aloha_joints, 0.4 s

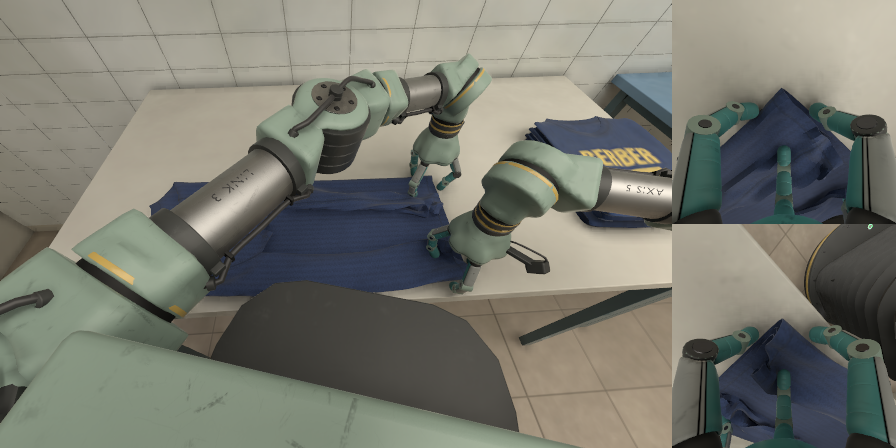R joints 86 43 -92 130 -130 106 114, 375 -166 16, 1 1 -100, -50 87 1, 65, tips 0 -41 147, 35 20 147, -35 20 146. L joints 90 -17 -105 33 -108 99 -72, 590 -104 15, 0 0 -100, 0 -100 0, 65, tips 0 41 146, 35 -20 146, -35 -20 146. Torso joints 265. Base. Head 11 54. Camera 96 13 490, 57 12 -81, 20 -98 0
[1.576, -0.289, -1.825, 0.574, -1.884, 1.729, -1.253, 0.46, 0.000, 0.041, 0.146, 0.035, -0.020, 0.146, -0.035, -0.020, 0.146, 1.493, 0.750, -1.609, 2.272, -2.269, 1.846, 1.989, 0.46, 0.000, -0.041, 0.147, 0.035, 0.020, 0.147, -0.035, 0.020, 0.146, 0.265, 0.000, 0.000, 0.000, 0.199, 0.948]

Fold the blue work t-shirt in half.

[1.575, -0.270, -1.820, 0.619, -1.888, 1.712, -1.220, 0.40, 0.000, 0.036, 0.146, 0.030, -0.018, 0.145, -0.030, -0.018, 0.146, 1.491, 0.738, -1.617, 2.256, -2.269, 1.850, 1.985, 0.39, 0.000, -0.035, 0.146, 0.031, 0.018, 0.146, -0.030, 0.018, 0.146, 0.265, 0.000, 0.000, 0.000, 0.198, 0.948]
